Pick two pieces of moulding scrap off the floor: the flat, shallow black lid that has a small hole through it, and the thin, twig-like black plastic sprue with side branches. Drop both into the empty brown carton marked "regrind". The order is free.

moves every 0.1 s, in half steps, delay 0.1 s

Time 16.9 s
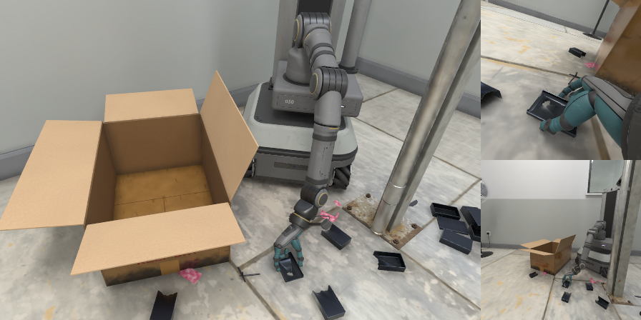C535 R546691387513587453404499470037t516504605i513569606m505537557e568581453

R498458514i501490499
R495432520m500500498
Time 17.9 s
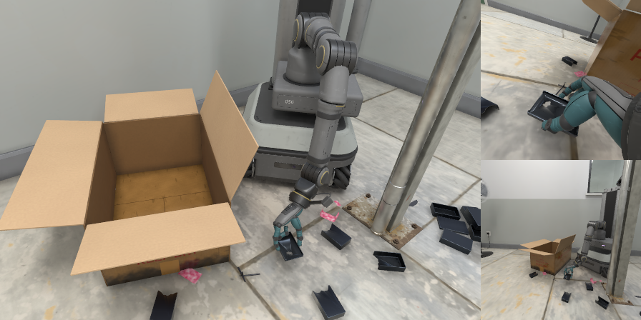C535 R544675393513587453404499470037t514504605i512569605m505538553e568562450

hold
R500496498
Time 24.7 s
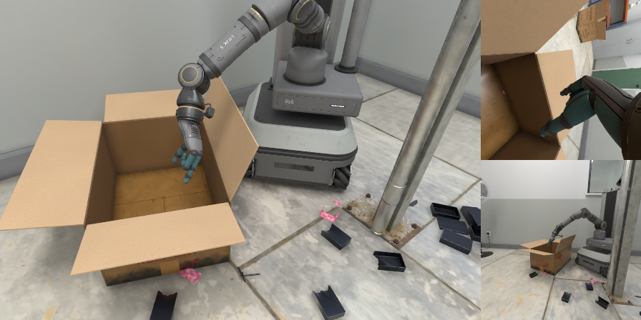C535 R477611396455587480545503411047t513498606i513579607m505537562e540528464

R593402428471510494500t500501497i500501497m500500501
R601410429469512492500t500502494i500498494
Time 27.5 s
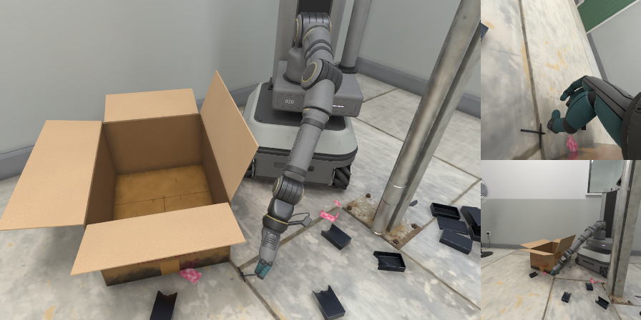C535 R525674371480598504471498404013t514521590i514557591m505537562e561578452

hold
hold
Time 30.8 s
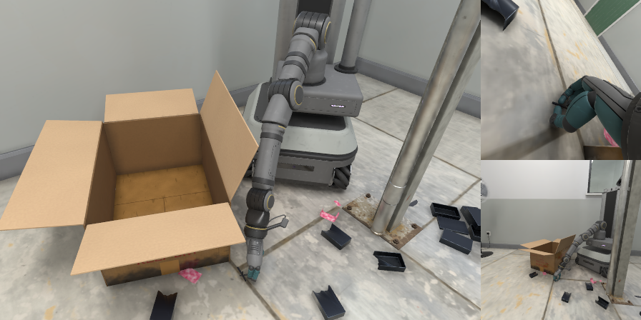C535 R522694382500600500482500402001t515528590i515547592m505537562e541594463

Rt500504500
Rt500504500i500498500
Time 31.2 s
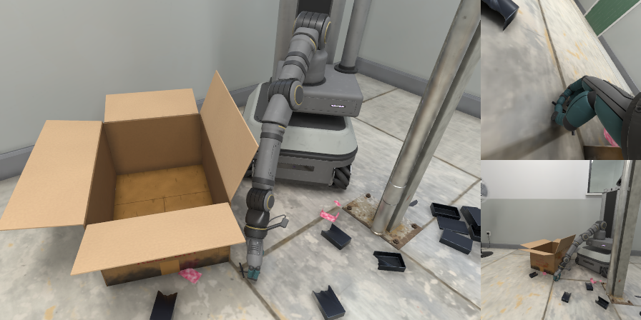C535 R522694382500600500482500402000t515532591i516543592m505537562e541594463

R500498500t501503497i501496497m500500497
R500496500500500498500
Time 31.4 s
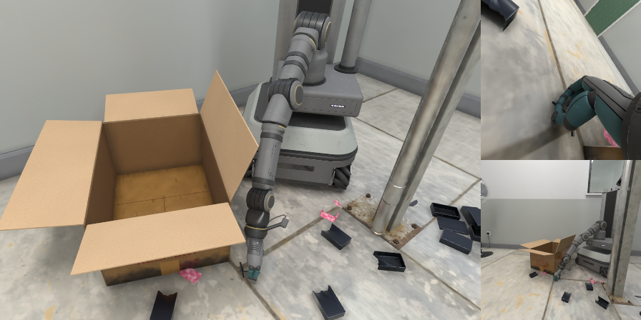C535 R522694382500600500482500402000t514532591i516543592m505537562e541594463

R500488500502500498500t501504498i501495498
R501480496503498496500i500496498m500500497
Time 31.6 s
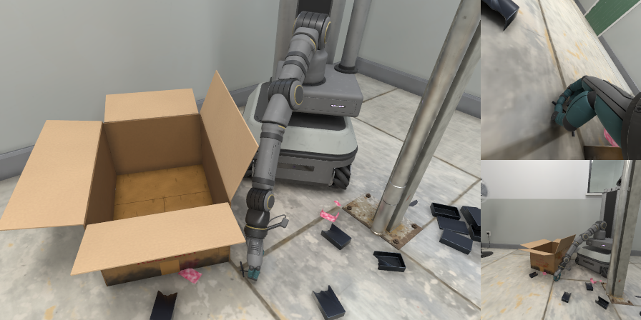C535 R522694382500600500482500402000t515532590i517543591m505537559e541594463

R503464490503498496500
R507450481501496496500m500500497
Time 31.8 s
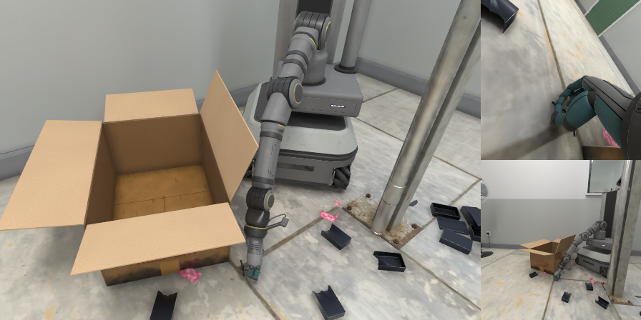C535 R522693381501600501482501402000t515531590i516543592m505537558e539591462

R513430467498492498500
R518418456496490499500
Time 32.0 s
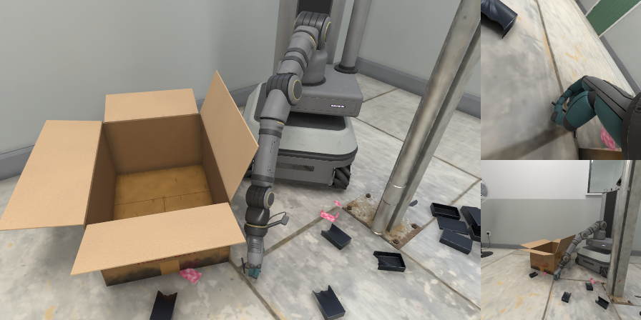C535 R523690381502600501483501401000t515531590i516543592m505537557e539589461

R518424456494490501500m500501498
R517442464496492501500
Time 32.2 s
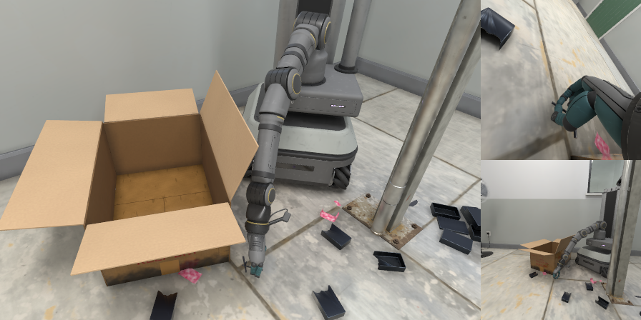C535 R524684378502600500485500401000t515531590i516543592m505537556e537584459

R511466477
hold
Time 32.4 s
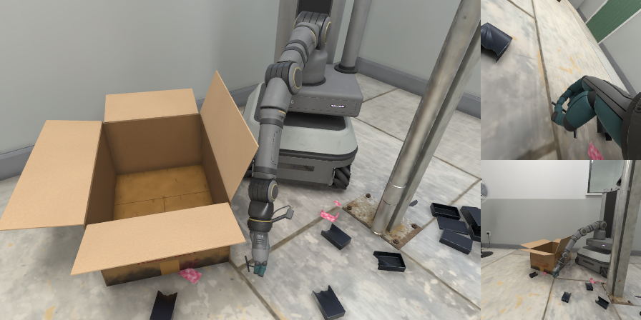C535 R525678374501600498488498401000t515531590i516543592m505538555e538579458

hold
R500498498
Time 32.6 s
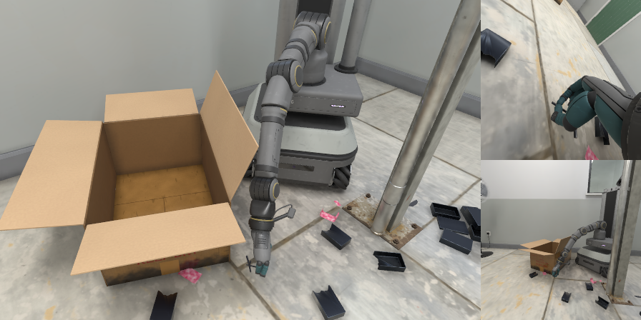C535 R526677373501600498489498401000t515531590i516543592m505538554e538579457

hold
hold
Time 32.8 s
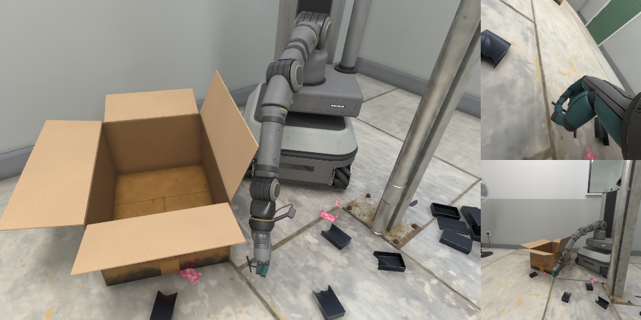C535 R526677373501600498489498401000t515531590i516543592m505538554e538578457

R509486493494498503500
R521470483487496506500
R534444472478492511500
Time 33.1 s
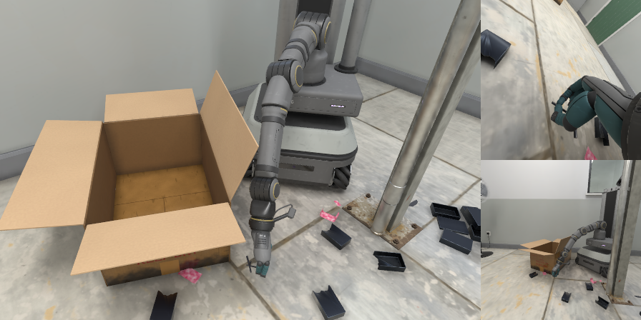C535 R526677373501600498489498401000t515531590i516543592m505538554e538578457

R545422466472490516500
R551398465465488517500
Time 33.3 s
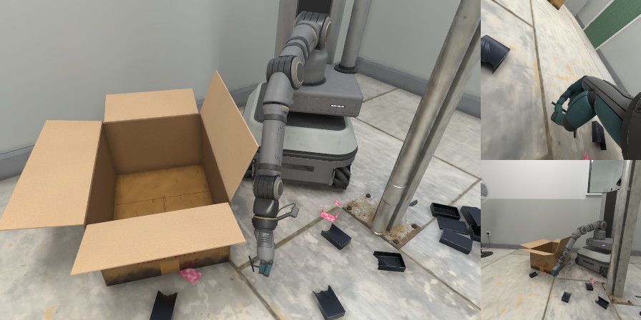C535 R528674371499600493490493401000t515531590i516543592m505538554e538575456

R553380469463486519500
R550366475463486517500
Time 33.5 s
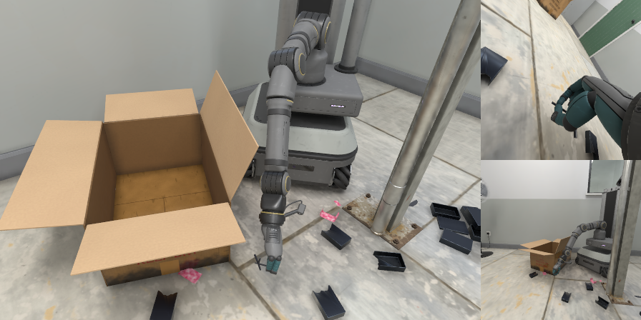C535 R533665367493598482495482402000t515531590i516543592m505538554e538564455

R545360482466486515500
R538356487468484512500
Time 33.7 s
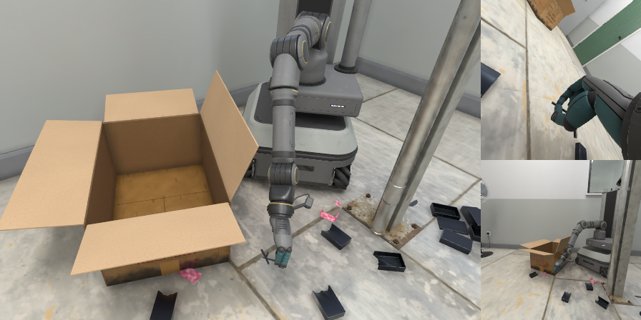C535 R535657365490596475499474403000t515531590i516543592m505538554e539560455

R531354492470484510500
R525352495473482506500
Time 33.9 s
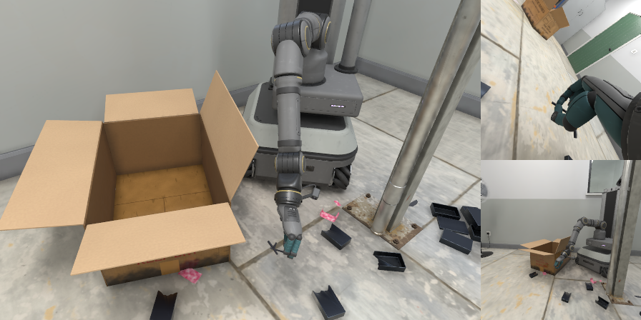C535 R539646364488593466503466406000t515531590i516543592m505538554e539552455

R518350500475482505500
R507350505479480503500
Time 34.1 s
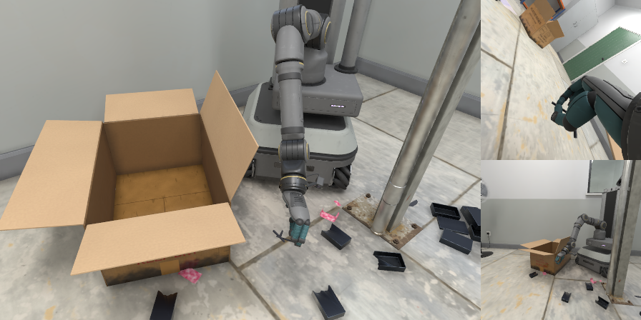C535 R541635363487590458508459409000t515531590i516543592m505538554e538544457

R495352509483480504500
R474356513487480506500
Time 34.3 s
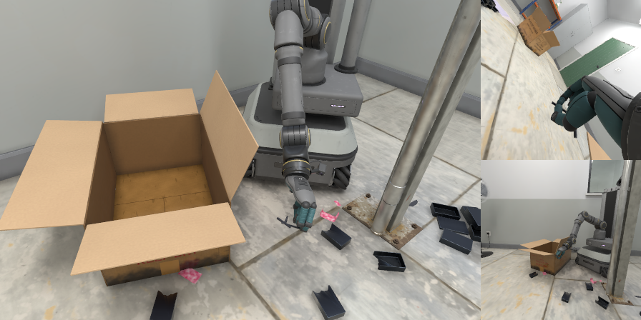C535 R542623363489587452513454412000t515531590i516543592m505538554e536537461

R455364518493482509500
R430376525496486514500
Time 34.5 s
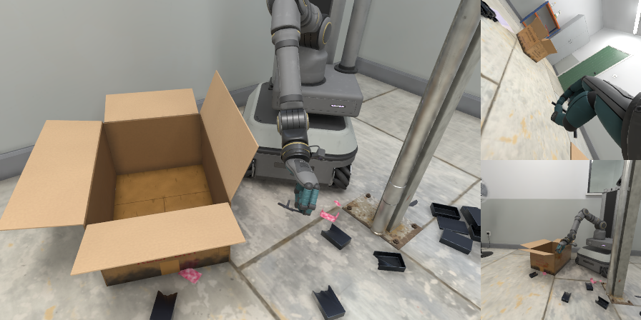C535 R541612363490585448518450415000t515531590i516543592m505538554e534530466

R411390530500488518500
R392408538501492522500
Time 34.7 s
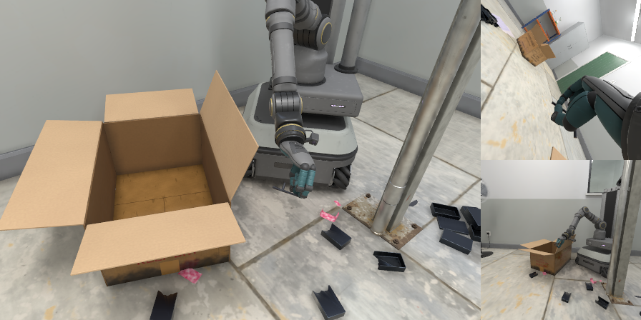C535 R537602365490584446523450417000t515531590i516543592m505538554e531525471

R381428544503492525500
R376448552502492527500
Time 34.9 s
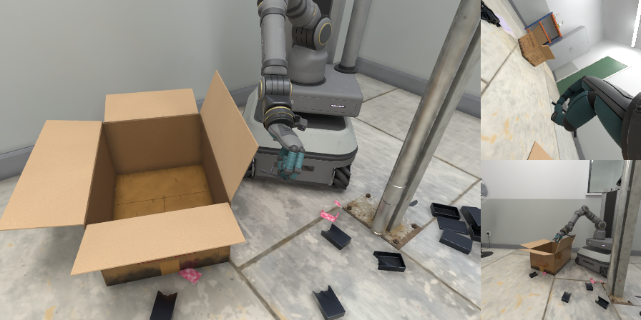C535 R527593368486583446529452418000t515531590i516543592m505538554e525521480

R373466557502492527500e424520584
R372486565504490527500e446512569
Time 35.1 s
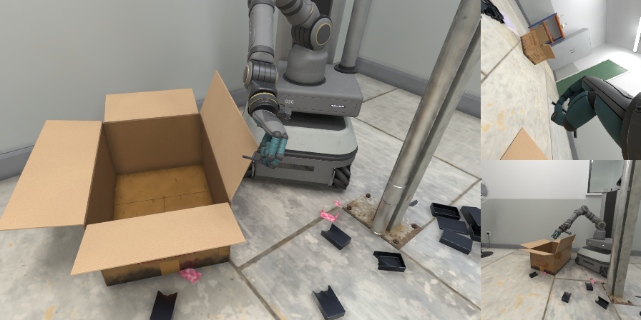C535 R520589371483583447533454418000t515531590i516543592m505538554e523521483

R375506574508486527500e475498549
R382528581513482526500
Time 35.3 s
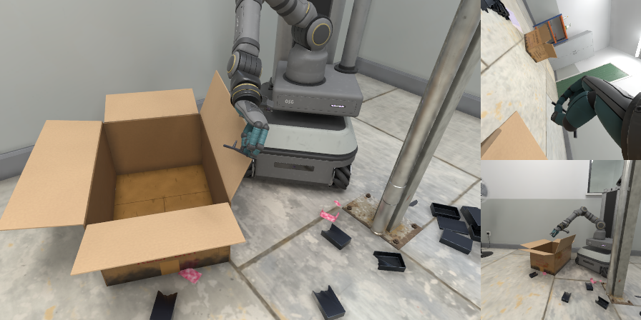C535 R510588375478582447538457418000t515531590i516543592m505538554e517523490

R393548588517480523500
R403566592522480519500
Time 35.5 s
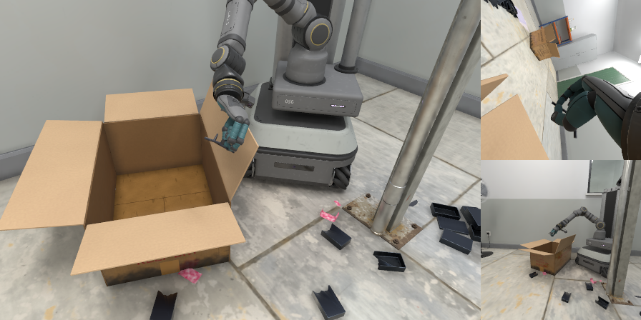C535 R500588381474581447544461419000t515531590i516543592m505538554e516522492

R413576593524480517500
R421586594524482515500
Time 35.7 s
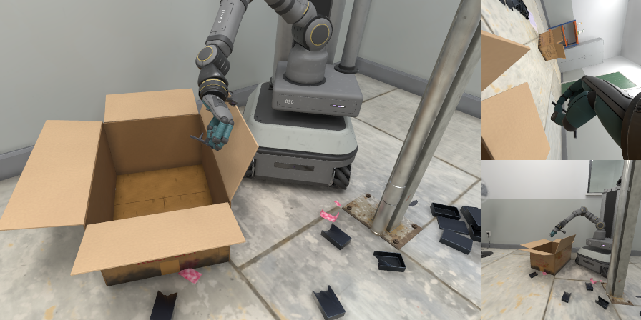C535 R492593388472582450550468420000t515531590i516543592m505538554e516521493

R427592593526482516500
R433598592526484514500
